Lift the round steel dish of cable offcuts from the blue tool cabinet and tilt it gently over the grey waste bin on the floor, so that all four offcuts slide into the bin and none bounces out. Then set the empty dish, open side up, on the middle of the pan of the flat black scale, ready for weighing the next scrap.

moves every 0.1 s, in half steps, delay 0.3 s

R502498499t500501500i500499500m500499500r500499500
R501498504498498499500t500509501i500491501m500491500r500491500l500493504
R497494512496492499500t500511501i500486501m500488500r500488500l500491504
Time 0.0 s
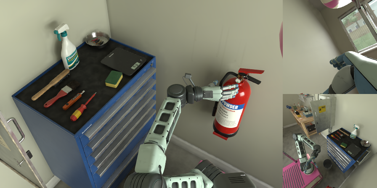C547 R588714458577517561563465431080t513490603i518589604m503590605r489590602l476588586e502725348

R491490522493484496500t500514501i500487501m500488500r500489500l501491504
R487486536490476493500t500512500i500488500m500488500r500488500l501492503
R484482547486472492500t500512500i500489500m500488500r500488500l500488502
R480480553484468491500t500512500i500490500m500488500r500488500l500485501e532480491
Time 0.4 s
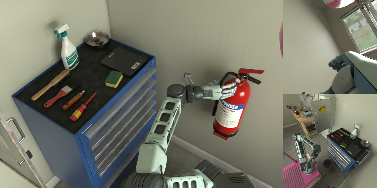C547 R587713460575518564565463434067t513499604i518577605m503580605r489580602l476580590e503724347

R478482554486468490500t500511500i500490500m500488500r500488500
R478482554486466490500t500505499i500497499m500499499r500494500
R476484555486466492500t501516497i500491498m500496499r500496500l500497500
R473484557486466492500t500501500i500499500m500499500
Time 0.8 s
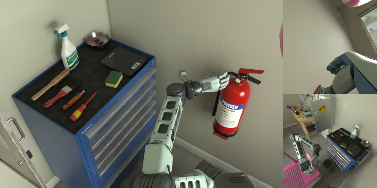C547 R583710471561521577575452454038t513514605i518564606m503565605r490565602l477565592e509721345

R471486556488466490500t501509498i500493499m500495499e532476505
R471486558488466490500t500496501i500502501m500498501r500499500e530478511
R466488559488466490500t500506499i500497500m500498500e533474514
R466490561488464492500t499495502i500503501m500500501e537472517
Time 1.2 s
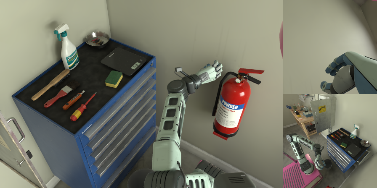C547 R577706484542526587579443479023t513523604i518558605m503561605r490560602l477561592e518715344

R461492562490464493500t499496501
R460492559490466491500
R457496560490466491500
R453498561490464491500
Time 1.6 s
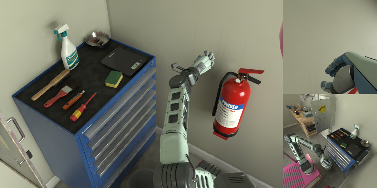C547 R569705496523532592578437502019t513525604i518556605m503559605r490559602l477561592e525709347

R450500563492464491500
R447502562492464491500
R442506562492464491500
R441508560494464492500
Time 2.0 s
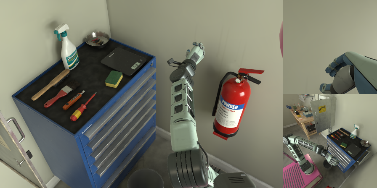C547 R558704511499539592568433529025t512520605i518558606m503559606r490559602l477561592e535702354

R435512560494464492500
R431516559494464492500
R426522560494462492500
R425524557496464491500
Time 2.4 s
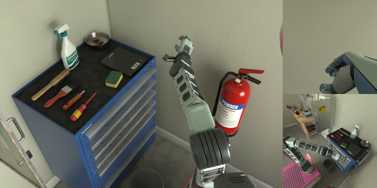C547 R544707525478545587553431549026t512520605i518558606m503559606r490559602l477561592e553693366

R419524558496464491500
R417526557498464491500
R415526556499466489500
R415526556501468490500
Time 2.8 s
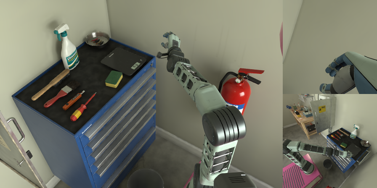C547 R530711536461550577536431563026t512520605i518558606m503559606r490559602l477561592e566688384

R413524556501468490500
R413524554501470490500
R414522552503472488500
R410524551505474489500
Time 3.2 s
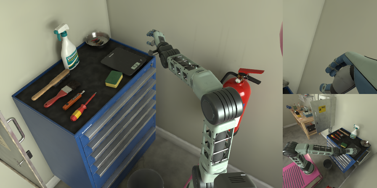C547 R509718551446555564511430570026t512520605i518558606m503559606r490559602l477561592e569688405

R411522549505476489500
R408522550506476487500e496534605
R413520550506478487500
R413520550506482487500
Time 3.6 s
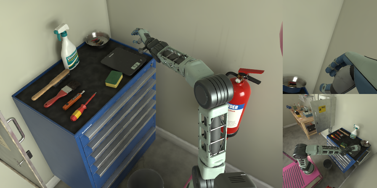C547 R489724562439559553491428569026t512520605i518558606m503559606r490559602l477561592e566691426

R410518545508484486500
R406518543508484486500
R408518544508486486500
R413516541508488486500
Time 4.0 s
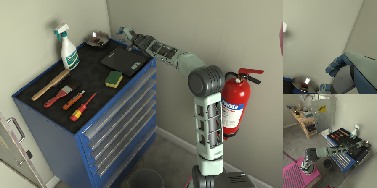C547 R472729572438563547475428565026t512520605i518558606m503559606r490559602l477561592e564700449

R428512531508492488500
R456506523507496492500
R472498509
hold
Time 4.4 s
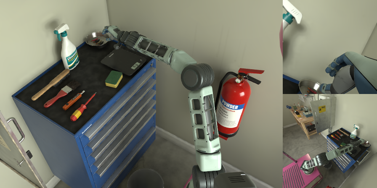C547 R450735584442569544459429557026t512520605i518558606m503559606r490559602l477561592e560715471

hold
R501498496
hold
R498504501
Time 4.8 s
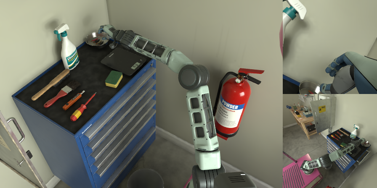C547 R445735586443569545456429555026t512520605i518558606m503559606r490559602l477561592e558723479

R493516508498502499500
R487536517492508498500
R481550524486514498500
R480556525482520497500
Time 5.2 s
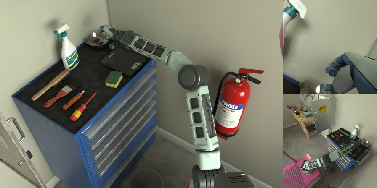C547 R445736587443569545456429555026t512520605i518558606m503559606r490559602l477561592e558723479

R484556527480522496500
R486548521484518497500
R489542518490512499500
R490532512496508499500
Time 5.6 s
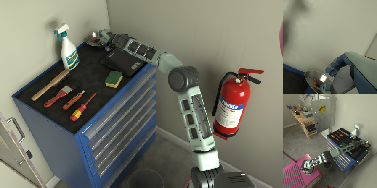C547 R442747592448574543461435565026t512520605i518558606m503559606r490559602l477561592e547725478

R496528507
R496522505500500500500
R499522504
R499518504
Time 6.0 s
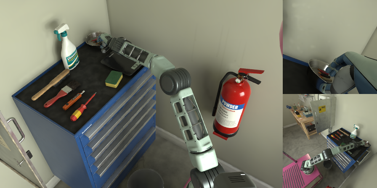C547 R439757596453578542467441574026t512520605i518558606m503559606r490559602l477561592e538728478

R498512499
R500506500
hold
hold
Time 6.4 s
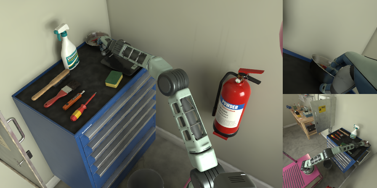C547 R439762598453578541467441574026t512520605i518558606m503559606r490559602l477561592e535730479

hold
hold
hold
R499494496
R500494494
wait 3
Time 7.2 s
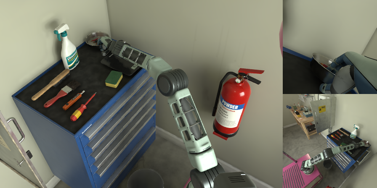C547 R439763598453578541467441574025t512520605i518558606m503559606r490559602l477561592e535730479

Rt500506500i500494500m500494500r500495500l500495500
hold
Ri500494500m500494500r500494500l500495500
Rt500505500i500494500m500494500r500494500l500495500
Rt500505500i500494500m500494500r500494500l500495500
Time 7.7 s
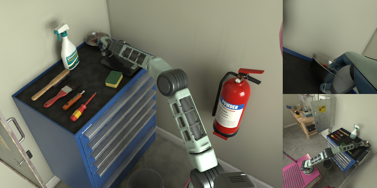C547 R439763598453578541467441574020t512523605i518556606m503556606r490556602l477558592e534730478

Rt501500500i500493500m500494500r500494500l500495500
Rt500499499i500493499m500494499r500494500l500494500
Ri500494499m500494499r500494500l500497500
Rt501513497i499495498m500498499r500494500
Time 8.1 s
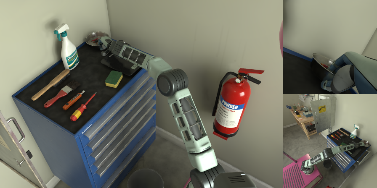C547 R439763598453578541467441574009t512527605i518548606m503548606r490549602l477552592e534730478

Rt502525491i499491495m500497497r501496498l501497499
Rt502519494i499494497m500499498r501495498l500498499
R501498498i500493497m500499499r501494497
Ri500491496m500499500
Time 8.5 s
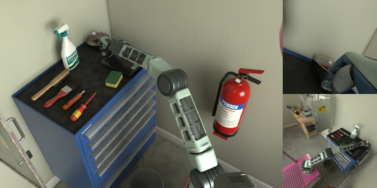C547 R439762598453578541467441574001t513529604i517542605m503543605r489545604l477549592e535730479

Rt501517494i499490496m500498500
R501494498t501518493
R501488498504500501500t501520492i499489495m500497499
R503476497510496501500t501522491i500488494
R502458494518490501500t502523490i499487494m501496498r500497499
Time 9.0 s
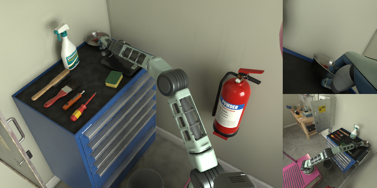C547 R438762597453578541467441574000t513531604i518542605m503542603r489545603l477549592e535730478

R505440491526486503500t500524489i496486493e475478466
R504428487532486503500t499525488i496484492r500499500e465474454
R505422483532486503500t500525488r501498499e477476464
R508432486526488503500t499526488i500482491r501498499e492484477
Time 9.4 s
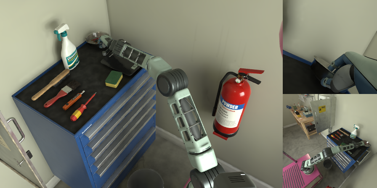C547 R439759598452575545464436568000t515531604i520543605m503540603r490541602l477548591e534728477

R506452487518490501500t499526487i499481491m500496498
R504474493t500527486i499481490r500498499
R502490499t500528485i499480489m500495497
hold
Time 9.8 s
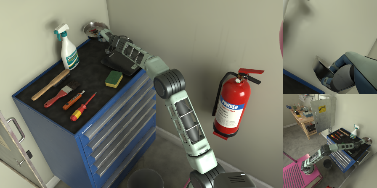C547 R439744595445564554459423549000t515532604i517544605m504541603r490540601l477547591e530723469

R501494498504500501500t500530484i499479489r500498499
hold
hold
R501494496
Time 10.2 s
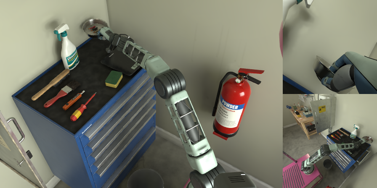C547 R440742595444562555458422546000t515532604i517543605m504540603r490540601l477547591e530722469

R503494490
R511492478502496501500t499530484
R522486459502490501500
R537482432502484501500
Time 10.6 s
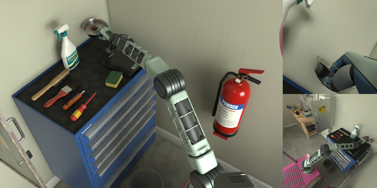C547 R440742595444561556458421545000t515532604i517544605m504540603r490540601l477547591e530722468

R544480413500482500500
R549480404498480499500t498529484
R554482401499478498500
R554482401499476498500
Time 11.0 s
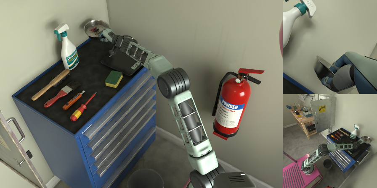C547 R444740586441561552455421542000t515533604i517544605m504540603r490540601l477547591e535715463

R556484402498476499500
R555486404496478499500
R556486400496478499500
R556486402496478499500
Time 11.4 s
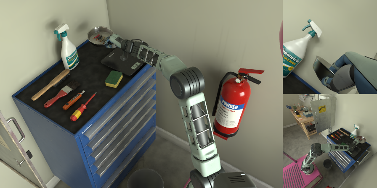C547 R453738568435563543449422537000t515532604i517544605m504540603r490540601l477547591e547703449

R557490404498476499500t497529484r501497499
R559494405498476501500
R559498405498478501500
R558498407498478499500
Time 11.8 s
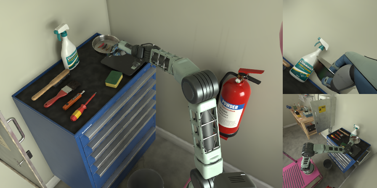C547 R466735544429565529442424529000t514533604i517544605m504540603r490540601l477547591e557695435

R560502407500478500500
R564508410500478500500
R564514410500478500500
R564520410500478500500
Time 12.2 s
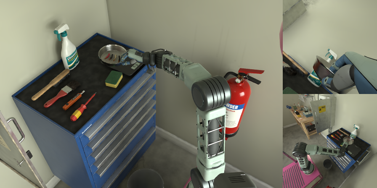C547 R478736523426565515438424521000t514533604i517544605m504540603r490539602l477547591e564691422

R564526415500478500500
R562534416499478502500
R559544419499478502500t496529484i498478488
R553554424502480501500
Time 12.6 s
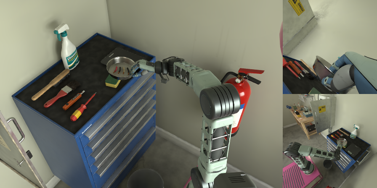C547 R490738506425565505435425512000t514533604i517544605m504540603r490540602l477547591e569688410

R548566429502480501500
R542578435500480500500
R532586449500482500500
R525596457499482502500
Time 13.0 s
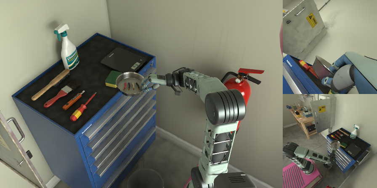C547 R503749486425565492434425501000t514532604i518544605m504540603r490540602l477547591e571688403

R515600469499482502500
R509606478500482500500
R503604484501482498500
R500608487501484498500
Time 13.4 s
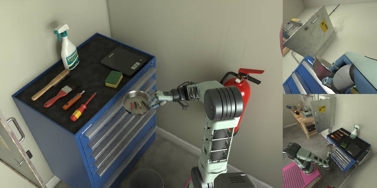C547 R510768474426565482435425492000t514532604i518543605m504541603r490540602l477547591e570688411

R499608489502484499500
R498604493503484497500
R496606493503486497500
R496604493503486497500e477560606
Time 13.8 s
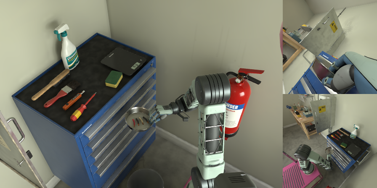C547 R511792470430566472435425484000t514532604i518543605m504541603r490540602l477547591e565694434

R495606494504486495500
R495602494504488493500t495529484m500494496r501496498l501499500
R493604494507488492500
R491604495507488492500
